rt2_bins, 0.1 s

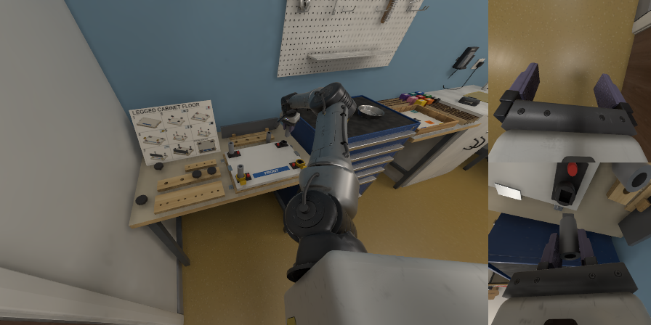R -19 -921 981, -16 -21 -97, 79 -61 0, 29. L 75 360 392, -31 43 -84, 93 31 -19, 94. Base. Head -85 44. Camera 167 -82 1491, 6 -72 -69, -100 -9 0

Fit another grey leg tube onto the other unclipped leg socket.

0 128 129 127 128 128 125 253 128 128 128 128 128 128 0 128 128 128 128 128
